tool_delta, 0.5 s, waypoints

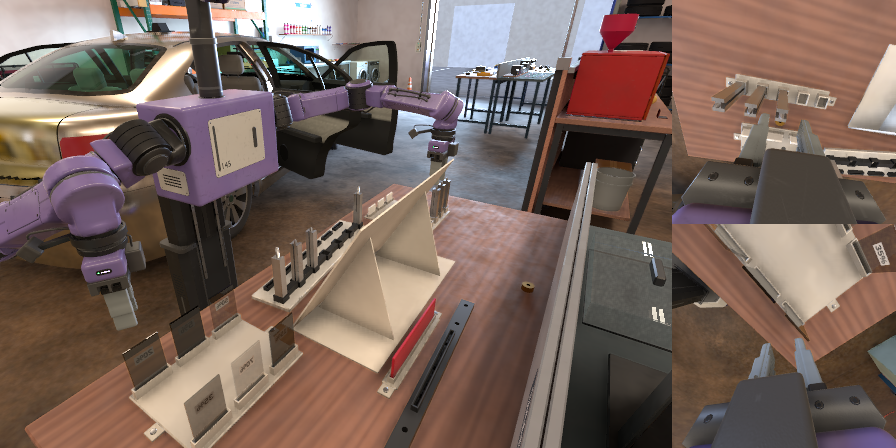R -338 388 458, 0 100 0, 43 0 -90, 30. L 310 383 1070, 0 100 0, -56 0 -83, 40. Base. Camera 537, 0 45 89, 100 1 0

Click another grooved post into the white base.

R499500500 L503495546501500500500 B500500500
